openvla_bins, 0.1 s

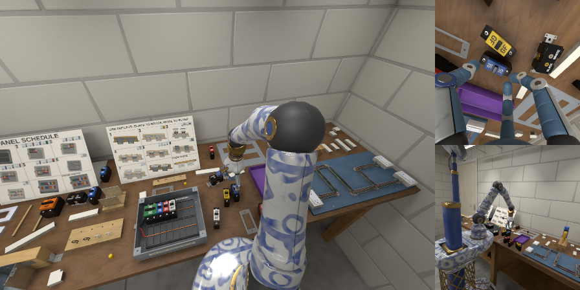R 73 159 782, -1 74 67, -21 -65 73, 40, tips 0 -60 147, 10 6 147, -10 6 147. Base. Camera 1625, 0 -74 -67

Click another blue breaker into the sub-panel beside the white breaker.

128 128 128 128 128 128 71 128 128 128 128 128 128 128 128 128 128 128 128
